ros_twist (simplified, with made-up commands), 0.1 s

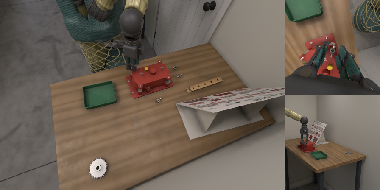R 322 -664 120, -1 0 -100, 22 98 0, 34. Base. Camera 370 -1129 672, 1 47 -88, 100 4 4

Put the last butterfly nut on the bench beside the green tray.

twist: {linear: {x: -0.001, y: 0.001, z: -0.029}, angular: {x: 0.00, y: 0.00, z: 0.00}}
gripper: {position: 0.034}
cmd_vel: {linear: {x: 0.000, y: 0.000}, angular: {z: 0.00}}
